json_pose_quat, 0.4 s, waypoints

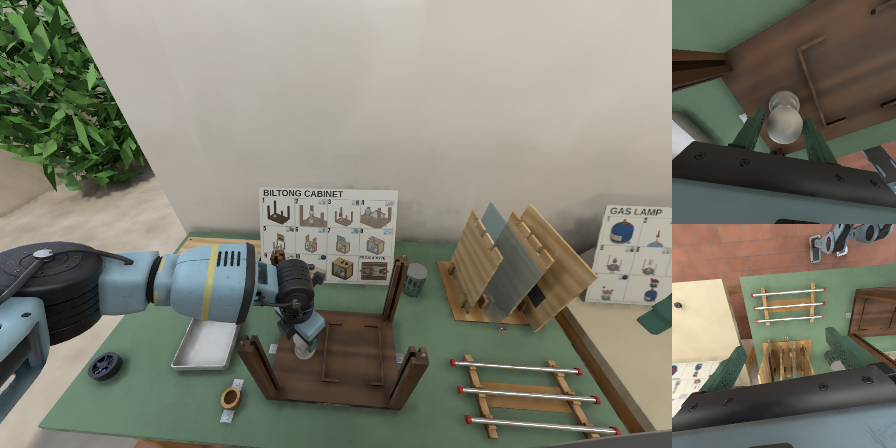R 265 -466 379, 0 1 -100, 1 100 1, 110. L 432 44 78, 0 0 -100, -73 -68 0, 52. Base. Head -6 40. Camera 154 -8 660, 76 -8 -64, -10 -100 0
{"right": {"position": [0.265, -0.466, 0.379], "rotation": [0.001, -0.006, -1.000, -0.004], "gripper": 0.110}, "left": {"position": [0.432, 0.044, 0.078], "rotation": [0.001, -0.916, 0.401, 0.002], "gripper": 0.052}, "base": [0.000, 0.000, 0.000], "head": [-0.098, 0.701]}

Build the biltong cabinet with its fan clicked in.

{"left": {"position": [0.433, 0.044, 0.079], "rotation": [0.002, -0.990, 0.143, -0.001]}, "head": [-0.099, 0.703]}
